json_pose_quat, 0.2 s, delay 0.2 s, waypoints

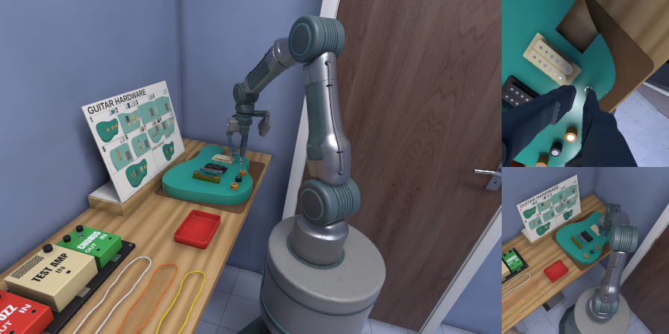R 401 -301 90, 1 0 -100, -87 -49 -1, 16. Base. Camera 58 655 575, 26 -84 -47, -94 -34 9
{"arm": {"position": [0.401, -0.301, 0.090], "rotation": [0.003, -0.863, 0.505, -0.003], "gripper": 0.016}, "base": [0.000, 0.000, 0.000]}

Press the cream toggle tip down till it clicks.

{"arm": {"position": [0.402, -0.304, 0.081]}, "base": [0.001, -0.001, 0.000]}
